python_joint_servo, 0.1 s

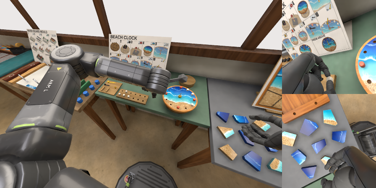R joints 93 74 -70 130 -90 89 31, 436 -271 899, 71 34 -61, -55 -26 -79, 20, tips 15 30 125, 21 65 125, 4 65 125, -13 65 121, -27 67 109. L joints 109 31 -99 119 59 -101 118, 490 125 856, 4 2 -100, -85 -53 -5, 2, tips 18 -35 106, 19 -58 108, 7 -45 65, -10 -42 57, -22 -41 52. Torso joints 175. Base. Camera 159 31 1252, 59 29 -75, 37 -93 -7
right.servo_j([1.630, 1.291, -1.218, 2.277, -1.574, 1.546, 0.535])
right.gripper.move(0.020)
right.move_thumb(0.015, 0.030, 0.125)
right.move_index(0.021, 0.065, 0.125)
right.move_middle(0.004, 0.065, 0.125)
right.move_ring(-0.013, 0.065, 0.121)
right.move_little(-0.027, 0.067, 0.109)
left.servo_j([1.902, 0.547, -1.735, 2.077, 1.037, -1.771, 2.054])
left.gripper.move(0.002)
left.move_thumb(0.018, -0.035, 0.106)
left.move_index(0.019, -0.058, 0.108)
left.move_middle(0.007, -0.045, 0.065)
left.move_ring(-0.010, -0.042, 0.057)
left.move_little(-0.022, -0.041, 0.052)
torso.move(0.175)
base.move(0.000, 0.000, 0.000)

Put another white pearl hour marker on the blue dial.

right.servo_j([1.627, 1.292, -1.220, 2.277, -1.576, 1.542, 0.533])
right.gripper.move(0.021)
right.move_thumb(0.015, 0.029, 0.125)
right.move_middle(0.005, 0.065, 0.125)
left.servo_j([1.968, 0.360, -1.758, 1.990, 1.143, -1.778, 2.148])
left.gripper.move(0.000)
left.move_thumb(0.018, -0.038, 0.104)
left.move_index(0.019, -0.055, 0.106)
left.move_ring(-0.010, -0.043, 0.057)
left.move_little(-0.021, -0.041, 0.052)
torso.move(0.176)
